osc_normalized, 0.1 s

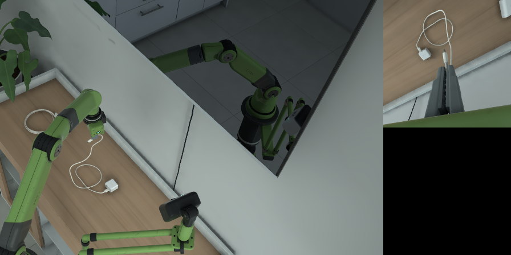R 508 -162 228, 7 -4 -100, 87 49 4, 2. Camera -551 -346 1637, 64 -10 -77, 4 -99 16

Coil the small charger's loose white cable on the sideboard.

[0.046, -0.037, -0.050, -0.087, -0.010, 0.043, 1.00]
